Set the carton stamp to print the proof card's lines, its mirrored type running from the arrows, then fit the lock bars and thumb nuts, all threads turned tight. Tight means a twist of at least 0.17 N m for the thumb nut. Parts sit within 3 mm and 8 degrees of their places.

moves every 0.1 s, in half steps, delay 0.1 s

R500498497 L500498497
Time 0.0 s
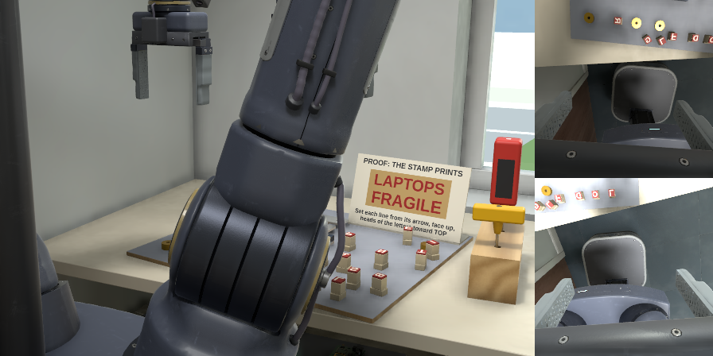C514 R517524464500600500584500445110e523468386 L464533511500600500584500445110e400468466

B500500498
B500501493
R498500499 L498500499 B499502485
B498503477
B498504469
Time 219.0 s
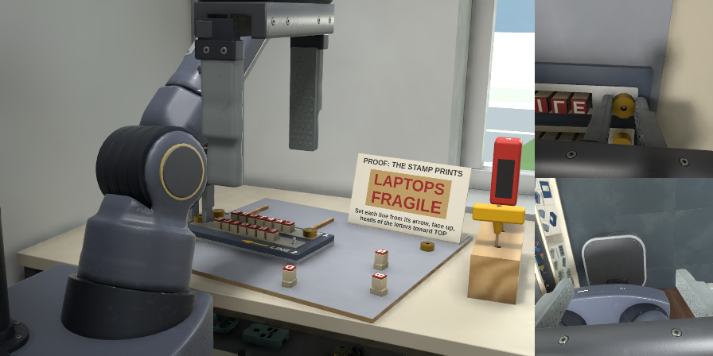C514 R501524362500600500458500409110e425468344 L468596564499600500426500568023e499489511

L500498497498622499500
L500500497498622499500
L500500497498618499500
L500498497498620499500
L500498497498622499500
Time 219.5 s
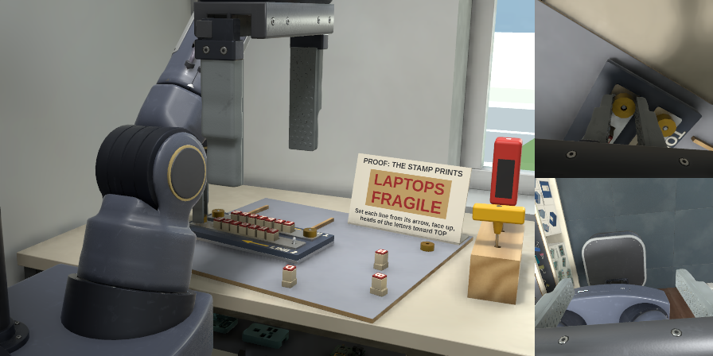C514 R501524362500600500458500409110e425468344 L468597564499600500525500597023e492485511

L500498497497622500500
L500498497497620500500
L500500497497620500500
L500500497498624499500
L500500497498620499500
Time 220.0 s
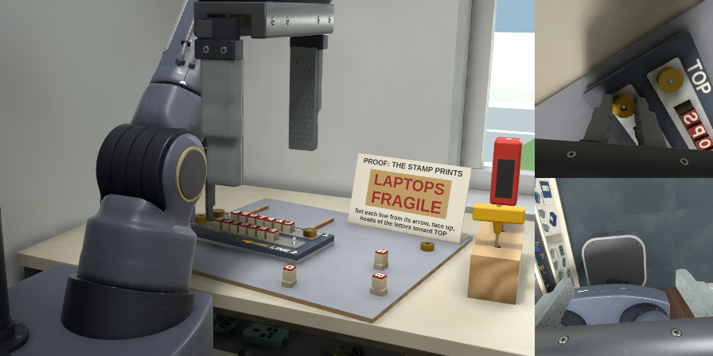C514 R501524362500600500458500409110e425468344 L468597564500600500597500523023e486483511

L500500497500622500500
L500500497500622500500
L498498496497620500500
L498498496497622500500
L498500496500620500500
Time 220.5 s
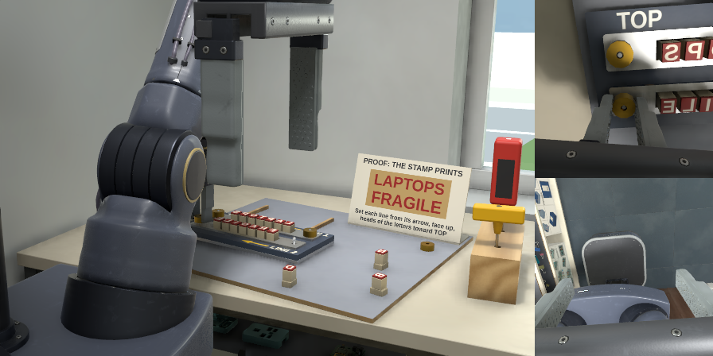C514 R501524362500600500458500409110e425468344 L468597564500600500566500425023e482482511

L498500496498620499500
L498500499498622499500
L498498499498620499500
L498498499498620499500e477496502
L498498499500618500500
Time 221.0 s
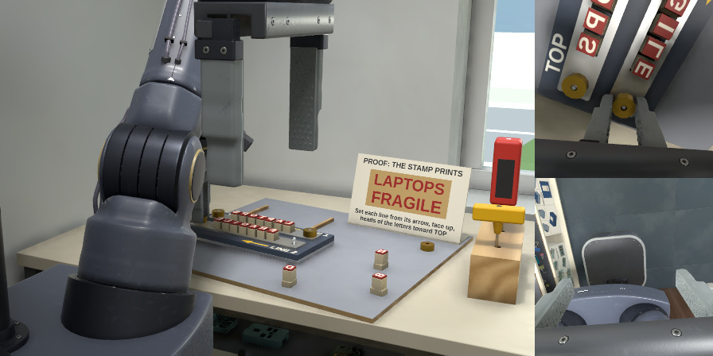C514 R501524362500600500458500409110e425468344 L468597564500600500464500407023e478481511

L498498499500616500512
L498498499500584500500
L498498499500548500500
L498498499500520500500
hold
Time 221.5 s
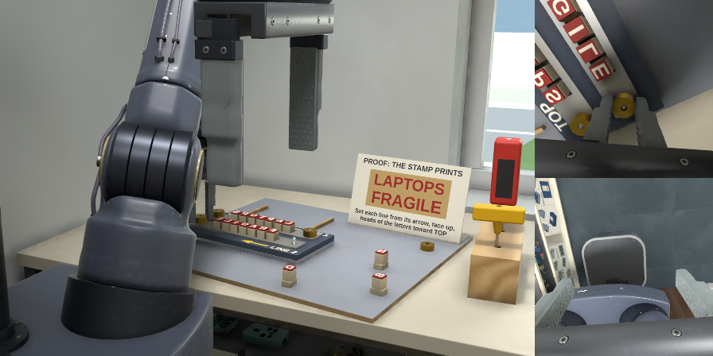C514 R501524362500600500458500409110e425468344 L468597564500600500407500463029e474480511

hold
L498500499500500500500
hold
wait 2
L498498499500452500500
L498498499500402500500
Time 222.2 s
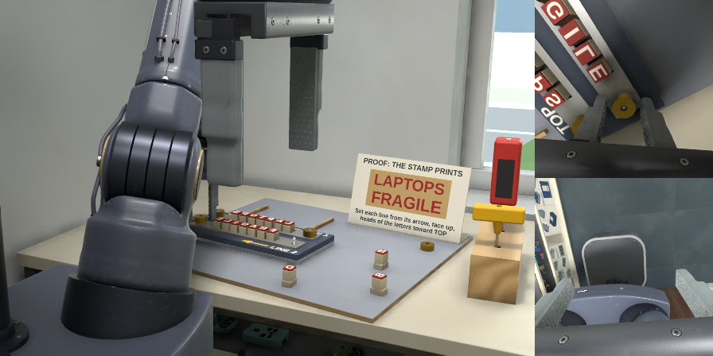C514 R501524362500600500458500409110e425468344 L468597564500600500407500464035e474480511

L498498499500378500500
L498498499500382500500
L498498499502380501500
L500498497502380501500
L500498497500378500500
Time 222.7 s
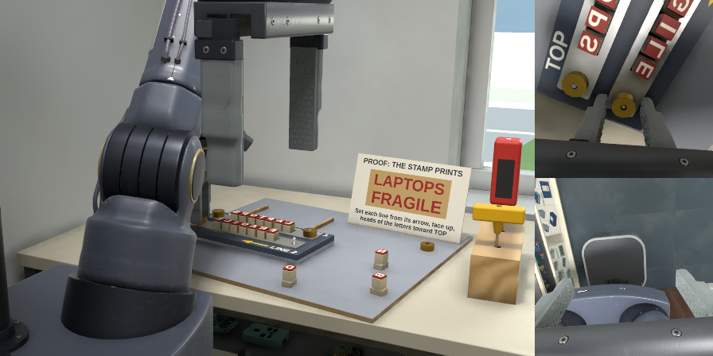C514 R501524362500600500458500409110e425468344 L468597564499600500487500401035e478481511

L498500499500378500500
L497500500500378500500
L500498500500380500500
L500498500500378500500
L498498499502378501500
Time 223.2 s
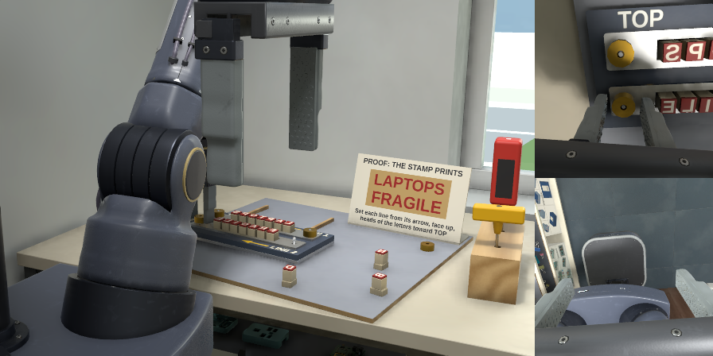C514 R501524362500600500458500409110e425468344 L468597564500600500582500443035e483482511

L497500497502380501500e511504499
L500500497500380500500
L498498499500378500500
L500498500500380500500
L498498499502378501500
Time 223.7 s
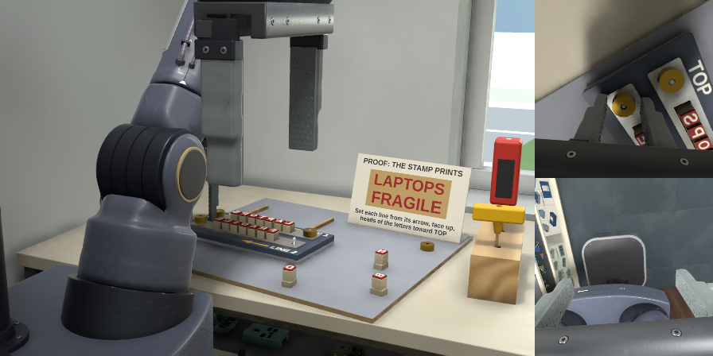C514 R501524362500600500458500409110e425468344 L468597564499600499589501545035e487483511

L498498499502378501500
L498500499501380498500
L498500499501378498500
L498498499500378500500
L498498499500378500500
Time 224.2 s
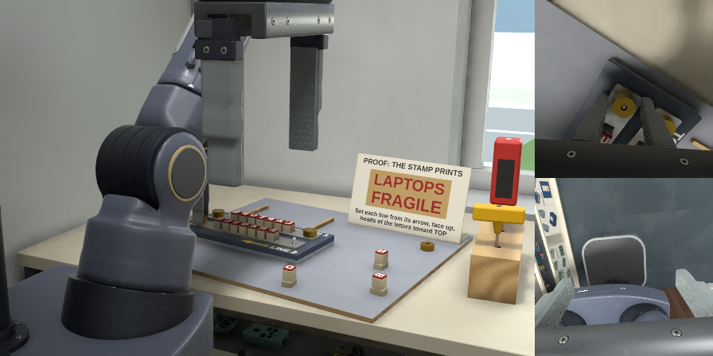C514 R501524362500600500458500409110e425468344 L468597564500600500500500600035e493486511

L498498499502380501500
L497500497502380501500
L498500499500380500500
L498498499500384500478
L498498499500416500500
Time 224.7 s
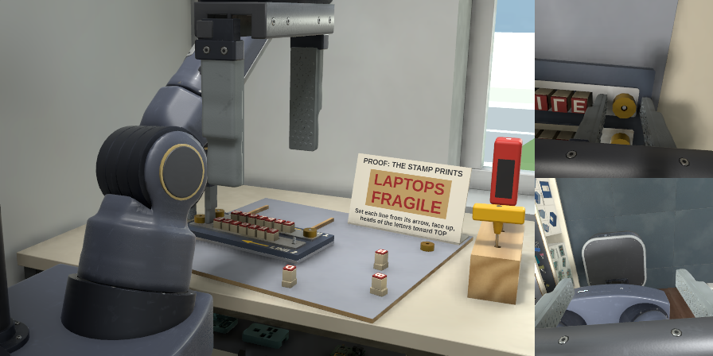C514 R501524362500600500458500409110e425468344 L468597564500600499411500546035e500490511

L498498499502454501500
L498498499500480500500
hold
hold
hold
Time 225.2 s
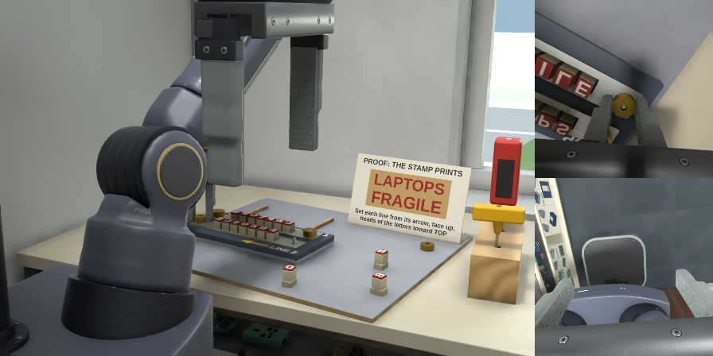C514 R501524362500600500458500409110e425468344 L468597564499600499401500516023e503492511

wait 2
L498500499500548500500
L498500499500598500500
L498500499498620499500
L500500497498620499500
L500500497498620499500
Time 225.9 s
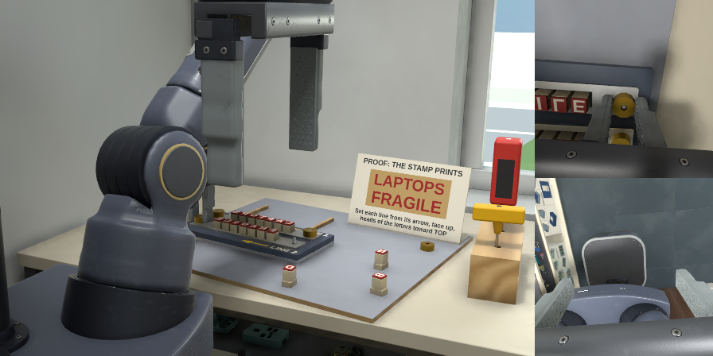C514 R501524362500600500458500409110e425468344 L468597564499600500424500565023e499489511

L500500497498622499500
L500500497498622499500
L500500497498620499500
L500500497498620499500
L500500497497622500500
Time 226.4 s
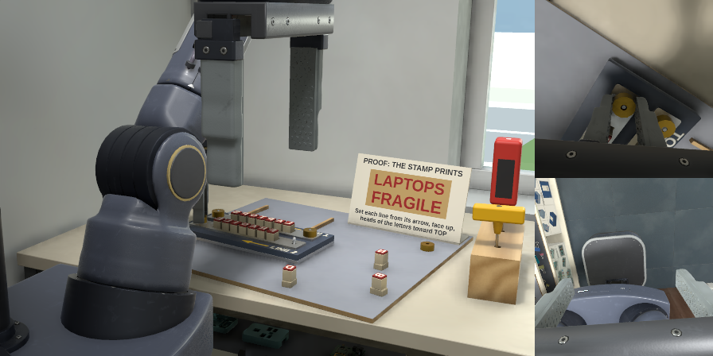C514 R501524362500600500458500409110e425468344 L468597564499600500522500598023e492485511

L500500497497622500500
L500500497497622500500
L500500497497620500500
L500500497497620500500
L500500497497620500500
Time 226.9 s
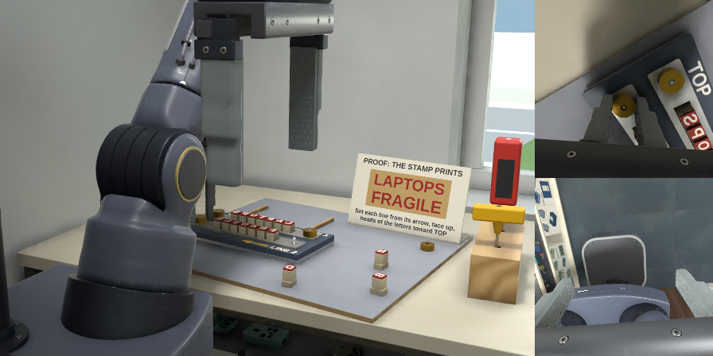C514 R501524362500600500458500409110e425468344 L468597564500600500597500526023e487483511

L500500497498622499500
L500500497498620499500
L500500497498618499500
L500500497498618499500
L500500497498620499500
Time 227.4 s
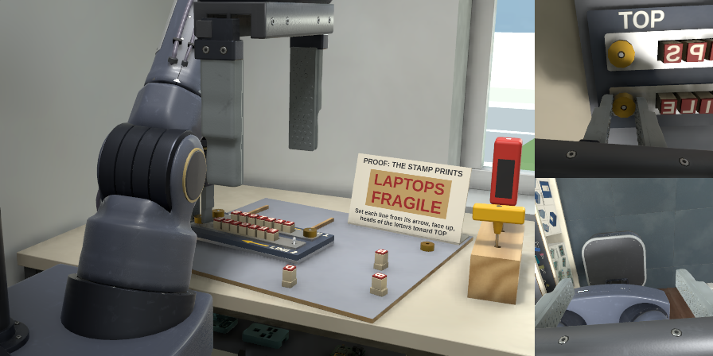C514 R501524362500600500458500409110e425468344 L468597564499600500568500426023e482482511

L500500497498620499500
L500500497497622500500e476496504
L500500497497620500500
L498500499498620499500
L498500499498620499500
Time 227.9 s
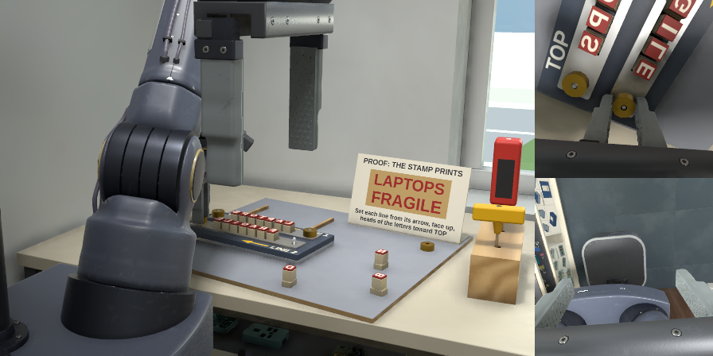C514 R501524362500600500458500409110e425468344 L468597564499600500467500406023e477481511

L498500499498614499512
L498500499500582500500
L498500499500548500500
L498498499500520500500
hold
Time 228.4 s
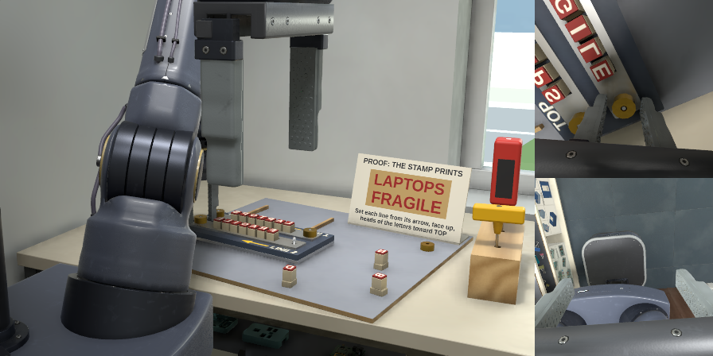C514 R501524362500600500458500409110e425468344 L468597564500600500408500460035e474480512

L498498499500502500500
hold
hold
hold
L498498499500450500500
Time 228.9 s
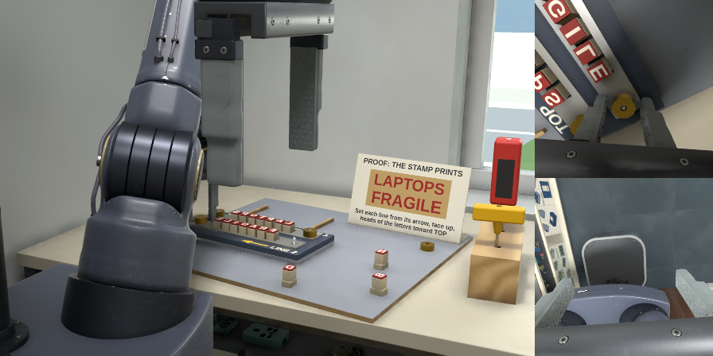C514 R501524362500600500458500409110e425468344 L468597564500600500407499463035e474480512

L498498499500402500500
L500498500500380500500
L498498499502378501500
L498500499502380501500
L500500497500380500500
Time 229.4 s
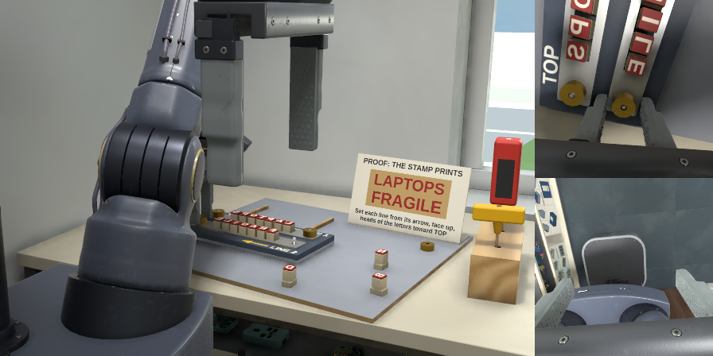C514 R501524362500600500458500409110e425468344 L468597564499600500468500405035e477481512

L498498499500378500500
L498498499500380500500
L498498499502378501500
L498500499502378501500
L498498499500378500500
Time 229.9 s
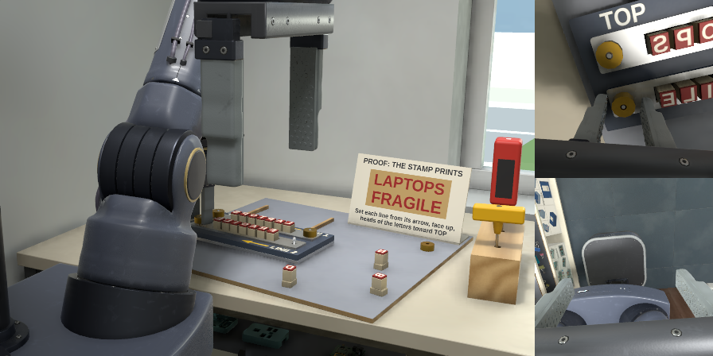C514 R501524362500600500458500409110e425468344 L468597564499600500570500428035e482482511

L498498499500380500500
L498498499500378500500
L498500499500378500500
L498500499502378501500e513504500
L498498499502380501500
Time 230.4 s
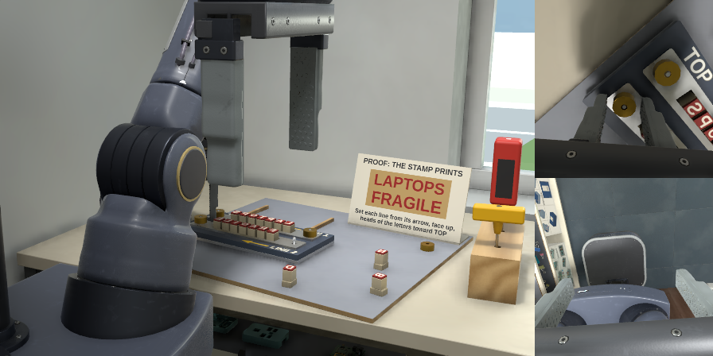C514 R501524362500600500458500409110e425468344 L468597564499600499596501528035e487483511

L498498499503378500500
L498498499501380498500
L498500499500378500500
L500500500500380500500
L500498500502382501500
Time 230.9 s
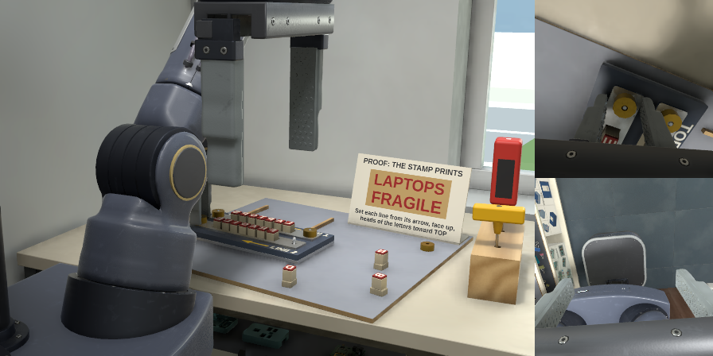C514 R501524362500600500458500409110e425468344 L468597564499600499520501598035e491485511

L498498499500378500500
L497498497500380500500
L498500499502378501500
L500500497502378501500
L498498499502382501478
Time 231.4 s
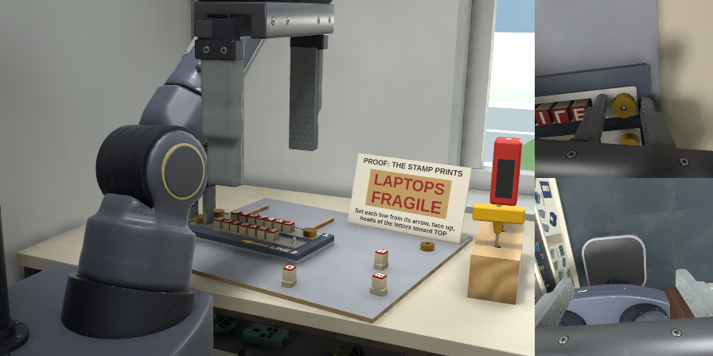C514 R501524362500600500458500409110e425468344 L469597564499600499422500563035e499489511

L498498499500416500500
L498498499500450500500
L498498499501480498500
hold
hold
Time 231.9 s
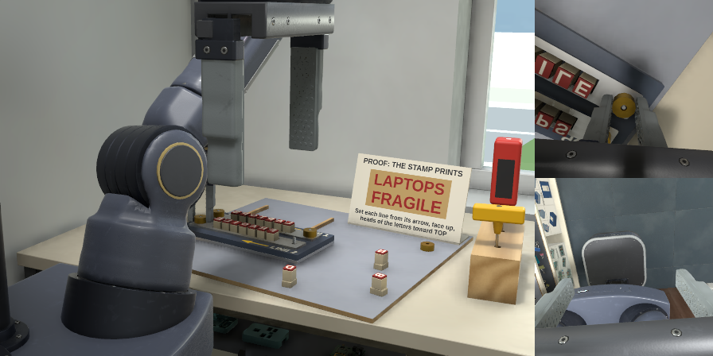C514 R501524362500600500458500409110e425468344 L468597564499600500401499514024e503492511

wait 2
L498498499500548500500
L498498499498596499500
L498498499498620499500
L498498499498622499500
L500498497498620499500
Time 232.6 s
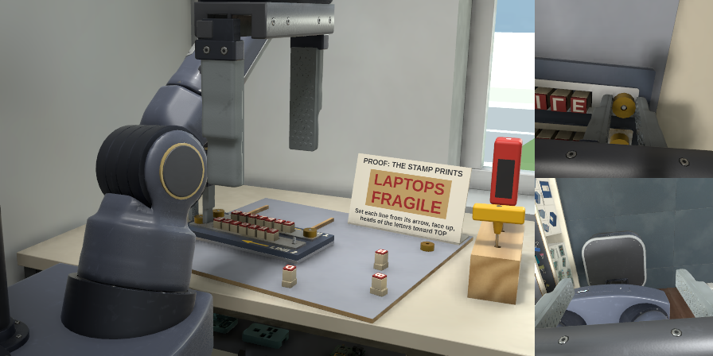C514 R501524362500600500458500409110e425468344 L468597564499600500423500563024e499489511

L500498497498622499500
L500498497498620499500
L500498497498622499500
L500498497498620499500
L500498497497620500500
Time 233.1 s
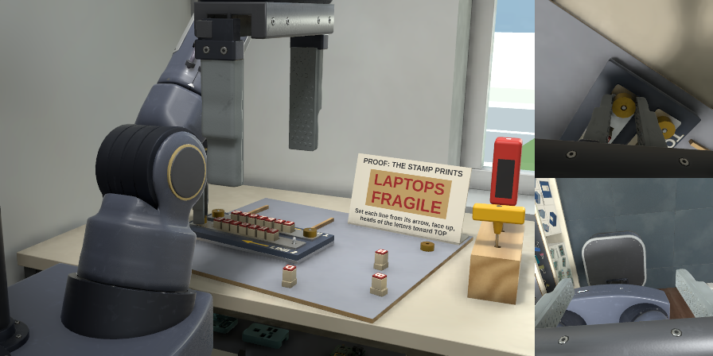C514 R501524362500600500458500409110e425468344 L468597564499600501520500598024e492485511

L500498497497620500500
L500498497497620500500
L500498497497622500500
L500498497497622500500
L500498497497620500500
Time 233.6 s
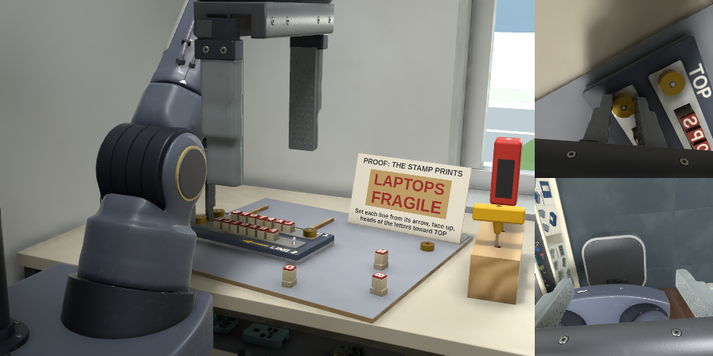C514 R501524362500600500458500409110e425468344 L468597564500600500596500528024e487483511

L500498497497620500500
L500498497498620499500
L500498497500620500500
L500498497498620499500
L500498497498618499500
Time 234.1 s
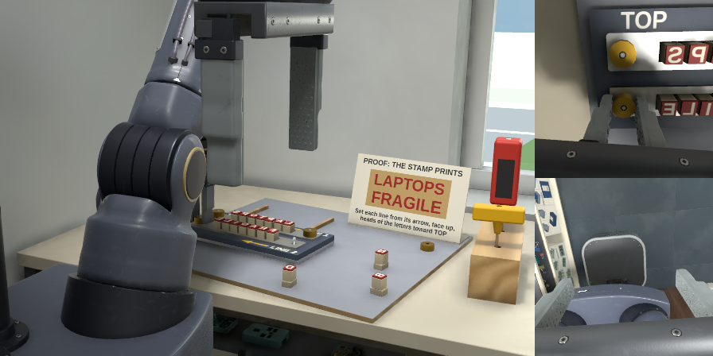C514 R501524362500600500458500409110e425468344 L468597564499600500569500428024e482482511

L500498497498622499500
L498498499498620499500
L498498499498620499500
L498498499498618499500
L498498499498622499500
